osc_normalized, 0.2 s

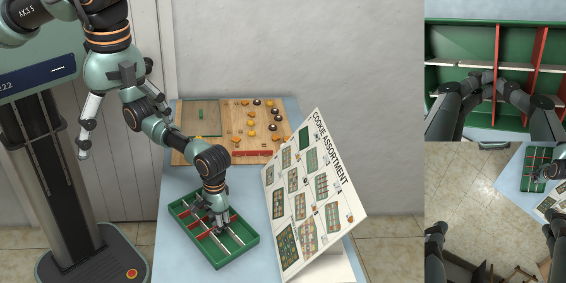R 623 -11 1379, 0 0 -100, 0 100 0, 126, tips 0 -75 146, 12 74 147, -12 74 147. L 570 236 880, 8 -1 -100, -99 12 -8, 0, tips 0 7 144, 12 -7 146, -12 -7 146. Base. Camera 1073 -225 1741, -58 52 -63, 67 75 0

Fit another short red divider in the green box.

[0.000, 0.000, 0.000, 0.000, 0.000, 0.000, -1.00, 0.000, 0.000, 0.000, 0.000, 0.000, 0.000, 0.000, 0.000, 0.000, 0.000, -0.001, -0.027, 0.000, 0.000, 0.000, 1.00, 0.000, 0.000, 0.000, 0.000, 0.000, 0.000, 0.000, 0.000, 0.000, 0.000, 0.000, 0.000]
